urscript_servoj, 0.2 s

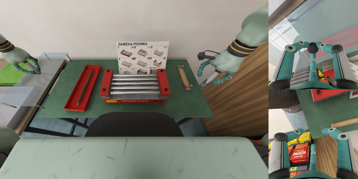R joints 127 69 -113 127 -109 113 -117, 357 -335 328, -1 1 -100, 71 -70 -1, 60, tips 0 -38 147, 33 19 147, -33 19 147. L joints 103 65 -107 56 -116 106 -44, 495 614 249, 1 0 -100, 100 0 1, 23, tips 0 18 146, 17 -10 145, -18 -11 146. Torso joints 437. Base. Head 0 57. Camera 95 2 659, 54 0 -84, 0 -100 0
servoj([2.2119, 1.2107, -1.9649, 2.2083, -1.9097, 1.9639, -2.0418]) # right
rq_move(147) # right
set_thumb([0.000, -0.038, 0.147]) # right
set_index([0.033, 0.019, 0.147]) # right
set_middle([-0.033, 0.019, 0.147]) # right
servoj([1.7911, 1.1281, -1.8756, 0.9720, -2.0220, 1.8489, -0.7628]) # left
rq_move(213) # left
set_thumb([0.000, 0.018, 0.146]) # left
set_index([0.017, -0.010, 0.145]) # left
set_middle([-0.018, -0.011, 0.146]) # left
set_torso([0.437])
set_base([0.000, 0.000, 0.0000])
set_head([-0.0008, 0.9995])

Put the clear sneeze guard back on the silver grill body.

servoj([2.2120, 1.2124, -1.9651, 2.2091, -1.9102, 1.9638, -2.0424]) # right
set_index([0.032, 0.019, 0.147]) # right
servoj([1.9960, 1.0843, -1.9553, 0.9342, -2.1073, 2.0592, -0.8951]) # left
rq_move(201) # left
set_thumb([0.000, -0.017, 0.121]) # left
set_index([-0.023, 0.013, 0.108]) # left
set_middle([0.023, 0.013, 0.108]) # left
set_base([0.000, 0.000, 0.0001])
set_head([-0.0018, 0.9985])
